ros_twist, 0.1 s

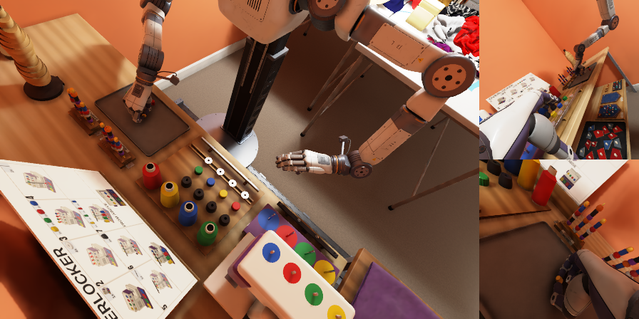R 475 -96 764, -1 1 -100, 95 31 0, 2, tips 18 34 106, 18 58 108, 7 44 68, -10 41 61, -22 41 56. L 260 428 849, 34 -43 -84, -51 66 -54, 96, tips 15 12 123, 21 -106 124, 4 -106 125, -13 -107 122, -28 -104 102. Base. Camera 790 448 1550, -50 -19 -85, -65 73 22

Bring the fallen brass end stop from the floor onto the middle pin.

right_twist: {linear: {x: -0.001, y: 0.016, z: 0.007}, angular: {x: 0.55, y: 0.18, z: 0.00}}
right_gripper: {position: 0.000}
right_thumb: {thumb_x: 0.000, thumb_y: 0.000, thumb_z: 0.000}
right_index: {index_x: 0.000, index_y: 0.000, index_z: 0.000}
right_middle: {middle_x: 0.000, middle_y: 0.000, middle_z: 0.000}
right_ring: {ring_x: 0.000, ring_y: 0.000, ring_z: 0.000}
right_little: {little_x: 0.000, little_y: 0.000, little_z: 0.000}
left_twist: {linear: {x: 0.000, y: 0.000, z: 0.000}, angular: {x: 0.00, y: 0.00, z: 0.00}}
left_gripper: {position: 0.096}
left_thumb: {thumb_x: 0.000, thumb_y: 0.000, thumb_z: 0.000}
left_index: {index_x: 0.000, index_y: 0.000, index_z: 0.000}
left_middle: {middle_x: 0.000, middle_y: 0.000, middle_z: 0.000}
left_ring: {ring_x: 0.000, ring_y: 0.000, ring_z: 0.000}
left_little: {little_x: 0.000, little_y: 0.000, little_z: 0.000}
cmd_vel: {linear: {x: 0.000, y: 0.000}, angular: {z: 0.00}}
